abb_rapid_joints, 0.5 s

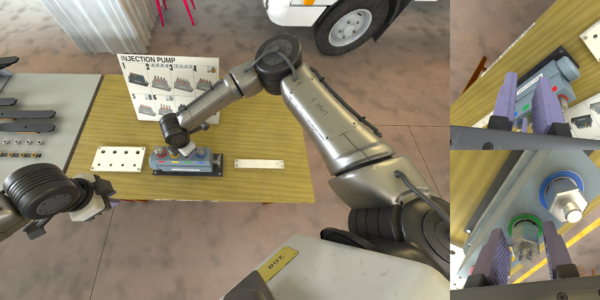R joints 89 19 -116 96 86 -64 -23, 492 -44 183, 0 1 -100, -98 -21 0, 38. L joints 103 49 -111 124 91 -76 -18, 424 204 319, 0 0 -100, 100 -2 0, 20. Torso joints 440. Base. Camera 207 -33 784, 31 -22 -93, -57 -82 0
T_ROB_R: MoveAbsJ [89.0,18.5,-115.5,96.1,85.9,-64.0,-23.2], vmax, fine, tool0;
T_ROB_R: g_MoveTo 38.3;
T_ROB_L: MoveAbsJ [103.1,49.1,-110.8,124.2,91.0,-76.4,-17.6], vmax, fine, tool0;
T_ROB_L: g_MoveTo 20.0;
Set_torso [440.2];
Set_base [0.0,0.0,0.0];

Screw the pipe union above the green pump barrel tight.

T_ROB_R: MoveAbsJ [89.4,18.1,-116.6,96.1,86.2,-63.0,-84.9], vmax, fine, tool0;
T_ROB_L: MoveAbsJ [102.8,49.1,-110.9,124.2,90.5,-76.1,-17.5], vmax, fine, tool0;
Set_torso [443.6];
Set_base [0.1,-0.1,0.0];
